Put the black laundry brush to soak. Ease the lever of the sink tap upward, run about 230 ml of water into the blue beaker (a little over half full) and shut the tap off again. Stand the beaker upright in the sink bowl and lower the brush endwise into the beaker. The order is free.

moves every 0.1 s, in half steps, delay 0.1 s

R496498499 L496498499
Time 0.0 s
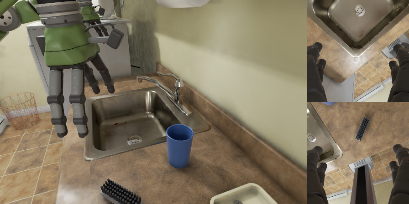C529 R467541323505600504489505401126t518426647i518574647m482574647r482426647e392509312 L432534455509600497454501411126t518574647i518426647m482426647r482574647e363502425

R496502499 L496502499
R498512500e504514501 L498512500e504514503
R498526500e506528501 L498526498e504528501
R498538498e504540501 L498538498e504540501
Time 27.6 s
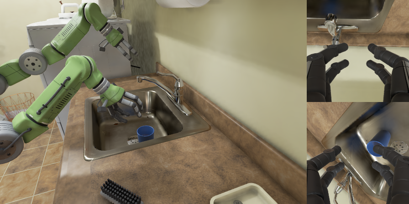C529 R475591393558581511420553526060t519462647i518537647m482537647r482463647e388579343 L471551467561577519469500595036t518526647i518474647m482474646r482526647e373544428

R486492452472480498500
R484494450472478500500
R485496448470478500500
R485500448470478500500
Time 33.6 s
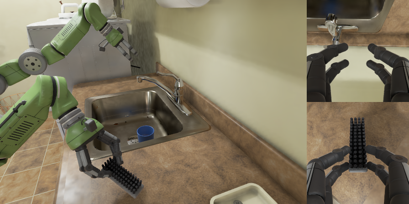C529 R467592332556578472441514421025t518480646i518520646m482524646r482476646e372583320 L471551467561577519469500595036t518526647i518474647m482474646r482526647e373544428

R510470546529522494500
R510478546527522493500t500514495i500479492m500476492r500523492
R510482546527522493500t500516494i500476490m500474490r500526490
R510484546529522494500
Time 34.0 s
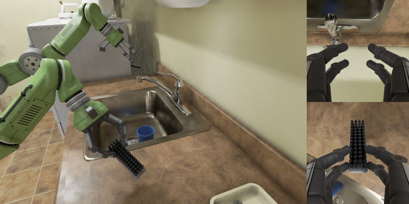C529 R470586343555581479429532437024t519480646i518520646m482524646r482476646e379579325 L471551467561577519469500595036t518526647i518474647m482474646r482526647e373544428

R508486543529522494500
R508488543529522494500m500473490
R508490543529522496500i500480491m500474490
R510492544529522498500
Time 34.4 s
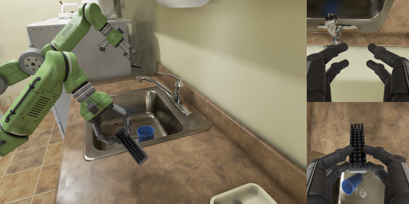C529 R472583352556582487423546456016t519485645i518517645m482524646r482476646e383577329 L471551467561577519469500595036t518526647i518474647m482474646r482526647e373544428

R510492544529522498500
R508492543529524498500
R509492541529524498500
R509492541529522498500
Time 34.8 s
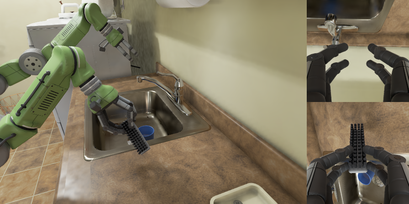C529 R475582363555583494417553481016t519485645i518517645m482524646r482476646e387576333 L471551467561577519469500595036t518526647i518474647m482474646r482526647e373544428

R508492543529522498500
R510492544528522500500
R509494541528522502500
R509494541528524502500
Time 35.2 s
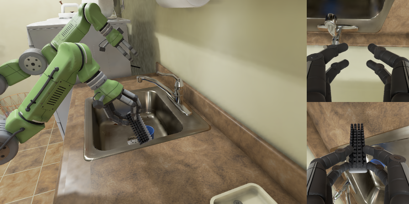C529 R478581374555583504417554511016t519485645i518517645m482524646r482476646e391575337 L471551467561577519469500595036t518526647i518474647m482474646r482526647e373544428

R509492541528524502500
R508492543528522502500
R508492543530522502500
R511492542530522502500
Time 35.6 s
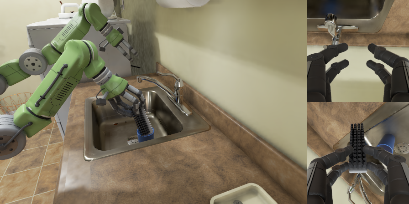C529 R480580385555583511420547537016t519485645i518517645m482524646r482476646e394573341 L471551467561577519469500595036t518526647i518474647m482474646r482526647e373544428

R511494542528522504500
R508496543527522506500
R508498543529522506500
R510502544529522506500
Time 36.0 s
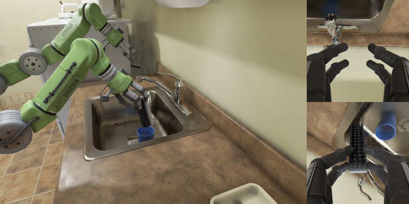C529 R482579394554582518426536557016t519485645i518517645m482524646r482476646e397571344 L471551467561577519469500595036t518526647i518474647m482474646r482526647e373544428

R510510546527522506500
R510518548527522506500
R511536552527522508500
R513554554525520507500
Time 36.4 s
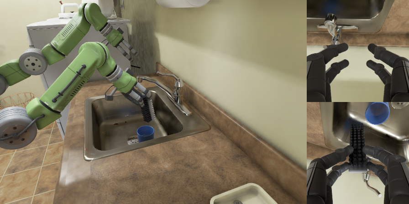C529 R486583406554580527437516576016t519485645i518517645m482524646r482476646e398570347 L471551467561577519469500595036t518526647i518474647m482474646r482526647e373544428

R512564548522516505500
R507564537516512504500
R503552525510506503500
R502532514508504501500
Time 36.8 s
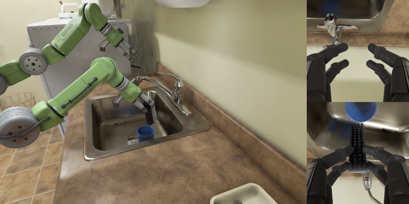C529 R488595416553579531446503584016t519485645i518517645m482524646r482476646e398572350 L471551467561577519469500595036t518526647i518474647m482474646r482526647e373544428

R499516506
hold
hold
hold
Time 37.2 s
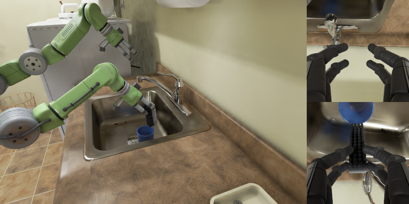C529 R488600418553578533447500585016t519485645i518517645m482524646r482476646e398573350 L471551467561577519469500595036t518526647i518474647m482474646r482526647e373544428

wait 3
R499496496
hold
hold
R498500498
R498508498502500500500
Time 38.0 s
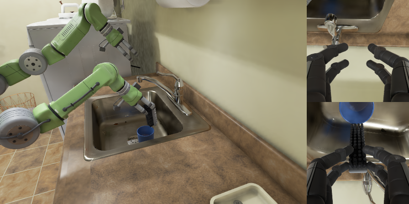C529 R489600418553578533447500585016t519485645i518517645m482524646r482476646e398573350 L471551467561577519469500595036t518526647i518474647m482474646r482526647e373544428

R496518499504500501500
R492536497504500501500
R490548497504502501500
R493556495504502501500
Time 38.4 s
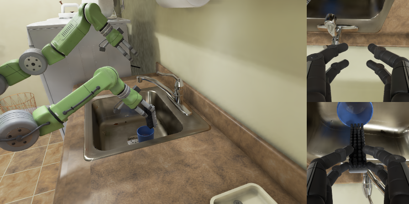C529 R488604418553578534447498585017t519485645i518517645m482524646r482476646e397575349 L471551467561577519469500595036t518526647i518474647m482474646r482526647e373544428

R489568494
R491578493
R500544498t500503499i500494498
R495536495i500495498
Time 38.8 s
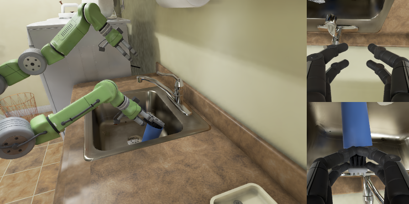C529 R487616418553577536448497585000t519493641i518504640m482523646r482476646e394579347 L471551467561577519469500595036t518526647i518474647m482474646r482526647e373544428

R491530495
hold
Rt500503498
Rt500502498i500496498m500476491r500524491
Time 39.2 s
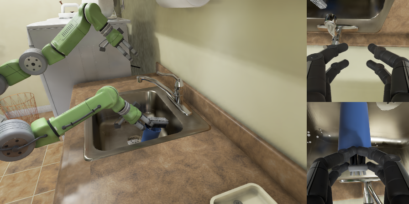C529 R487621418553577535448497585000t519492642i518504640m482524646r482476646e393581347 L471551467561577519469500595036t518526647i518474647m482474646r482526647e373544428

Rt500495502i500505502m500486496r500515496
Rt500489504i500515505m500496499r500504499
Ri500514505m500496499
Rt500498501i500503501m500488497r500512497
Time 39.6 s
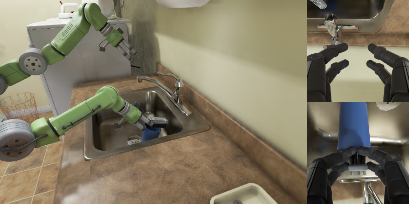C529 R486621418553577535448496585006t519487643i518509642m482524646r482475646e393581347 L471551467561577519469500595036t518526647i518474647m482474646r482526647e373544428

Rt500509497i500487495m500478493r500522493
Rt500513495i500481492m500473490r500528490
Rm500474490r500527490
Rt500504498i500494497
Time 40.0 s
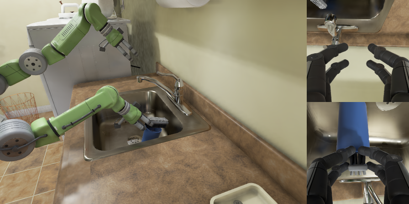C529 R486621418553577535448496585000t519491642i518505640m482524646r482475646e394581347 L471551467561577519469500595036t518526647i518474647m482474646r482526647e373544428

Rt500499501i500501501m500481494r500520494
Rt500492503i500511504m500491498r500509498
Rt500489503i500515505m500496499r500504499
Rt500495502i500506502m500489497r500512497
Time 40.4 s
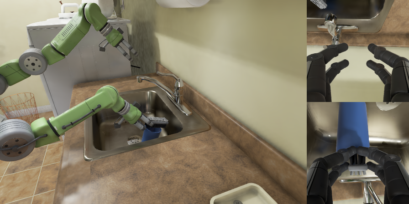C529 R486621418553577535448496585000t519491642i518505641m482524646r482475646e394580347 L471551467561577519469500595036t518526647i518474647m482474646r482526647e373544428

Rt500507497i500490496m500478492r500522492
Rt500513495i500482492m500473489r500527489
Rt500510496
Rt500503499i500495498m500476491r500524491
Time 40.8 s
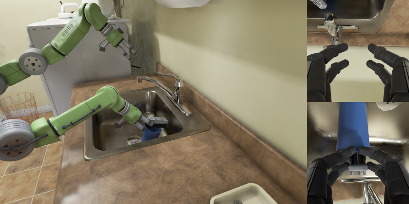C529 R486621418553577535448496585000t519492642i518505640m482524646r482476646e394580347 L471551467561577519469500595036t518526647i518474647m482474646r482526647e373544428

Rt500495502i500506503m500486496r500514496
Rt500489504i500515505m500496499r500504499
Rt500491503i500512504m500494499r500506499
Rt500501500i500498499m500483495r500517495
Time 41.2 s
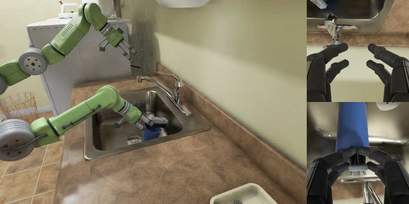C529 R486621418553577535448496585005t519489643i518510643m482524646r482475646e394580347 L471551467561577519469500595036t518526647i518474647m482474646r482526647e373544428

Rt500512495i500483493m500474490r500527490
Rm500473490
Rt500506497
Rt500499501i500501501m500481494r500520494
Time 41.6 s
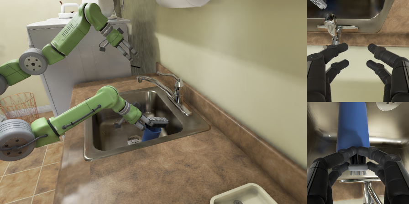C529 R486621418553577535448496585000t519492641i518504640m482524646r482476646e394580347 L471551467561577519469500595036t518526647i518474647m482474646r482526647e373544428

Rt500492503i500510504m500491498r500509498
Rt500489504i500514505m500496499r500504499
Rt500495502i500505502m500488497r500512497
Rt500506498i500491496m500478492r500522492
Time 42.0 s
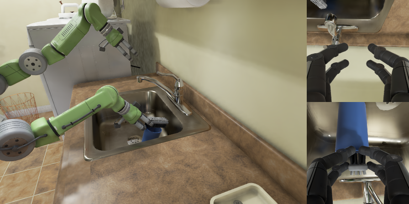C529 R486621418553577535448496585005t519489643i518509643m482524647r482475647e394580347 L471551467561577519469500595036t518526647i518474647m482474646r482526647e373544428

Rt500512495i500483492m500473489r500527489
hold
Rt500503498i500494497m500475490r500526490
Rt500496501i500505502m500485495r500516495
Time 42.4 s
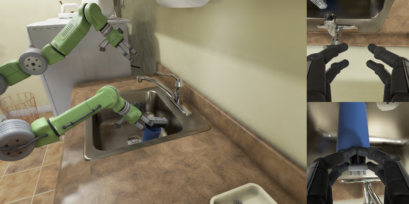C529 R486621418553577535448496585000t519492642i518504640m482524646r482476646e394580347 L471551467561577519469500595036t518526647i518474647m482474646r482526647e373544428

Rt500489504i500514506m500495499r500505499
Ri500514505m500496499r500504499
Rt500499501i500501500m500485496r500515496
Rt500510496i500485493m500475491r500525491
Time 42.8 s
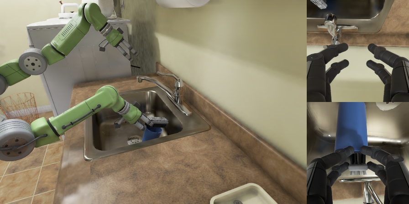C529 R486621418553577535448497585015t519484644i518515644m482525646r482475646e394580347 L471551467561577519469500595036t518526647i518474647m482474646r482526647e373544428

Rt500513495i500482492m500473490r500527490
Rt500508497i500488495
Rt500501500i500499500m500479492r500522492
Rt500493503i500509504m500489497r500511497
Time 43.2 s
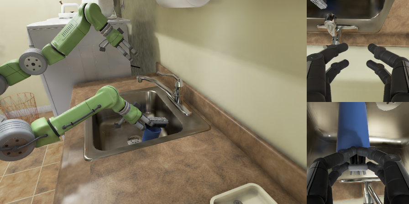C529 R486621418553577535448496585000t519492642i518504640m482524646r482476646e394580347 L471551467561577519469500595036t518526647i518474647m482474646r482526647e373544428

Rt500489504i500515506m500496499r500504499
Rt500493502i500508503m500491497r500510497
Rt500504498i500493497m500480493r500520493
Rt500512494i500482491m500473489r500527489
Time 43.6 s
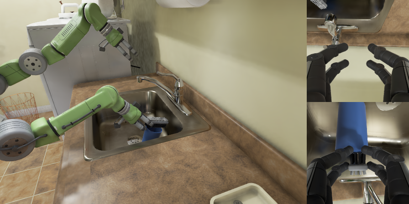C529 R486621418553577535448497585016t518484645i518515645m482525646r482475646e394580347 L471551467561577519469500595036t518526647i518474647m482474646r482526647e373544428

Rt500510496i500485493r500527490
Ri500493497m500474490
Rt500497502i500504502m500484495r500517495
Rt500490504i500513505m500494499r500506499
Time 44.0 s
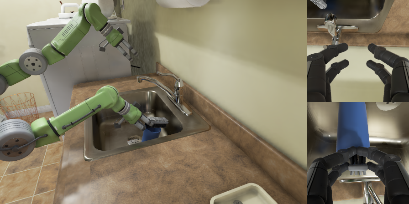C529 R486621418553577535448496585000t518492641i518504640m482524646r482476646e394580347 L471551467561577519469500595036t518526647i518474647m482474646r482526647e373544428

Rt500489504i500514505m500496499r500504499
Rt500498501i500501501m500485496r500515496
Rt500510496i500486494m500475491r500525491
Rt500513495i500482492m500473490r500527490
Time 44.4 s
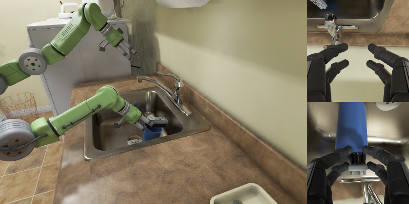C529 R486621418553577535448497585016t518483645i518515644m482525646r482475646e394580347 L471551467561577519469500595036t518526647i518474647m482474646r482526647e373544428

Rt500508496i500488494
Rt500500499i500499499m500479492r500522492
Rt500493503i500508504m500489497r500512497
Rt500488504i500515505m500496499r500504499
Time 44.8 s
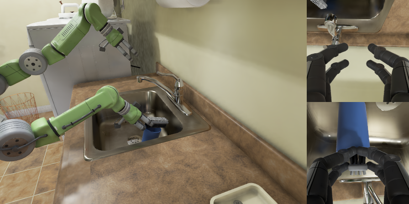C529 R486621418553577535448496585000t518492641i518504640m482524646r482476646e394580347 L471551467561577519469500595036t518526647i518474647m482474646r482526647e373544428

Rt500490504
Rt500501500i500498499m500485495r500515495
Rt500511496i500484493m500475491r500525491
Rt500512495i500481492m500473490r500527490
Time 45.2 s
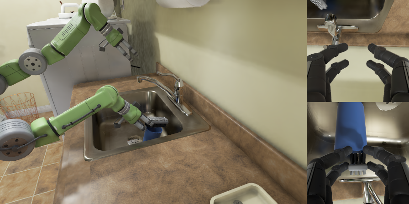C529 R486621418553577535448497585016t518484644i518516644m482525646r482475646e394580347 L471551467561577519469500595036t518526647i518474647m482474646r482526647e373544428

Ri500488495
Rt500502499i500496499m500476491r500525491
Rt500496502i500506503m500486496r500515496
Rt500488504i500516505m500496499r500504499
